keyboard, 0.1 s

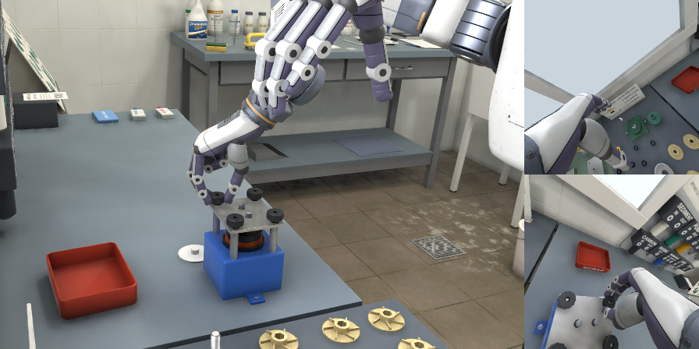R -47 367 798, 1 100 0, -100 1 4, 15, tips 16 31 124, 24 61 125, 5 61 125, -10 43 56, -22 42 51. L 63 114 476, 0 100 0, 92 0 39, 96, tips 15 12 123, 21 -106 124, 4 -106 125, -13 -107 122, -28 -104 102. Base. Camera 505, 2 38 92, 100 -6 0

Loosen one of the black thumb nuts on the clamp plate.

R> r1 q11 x15
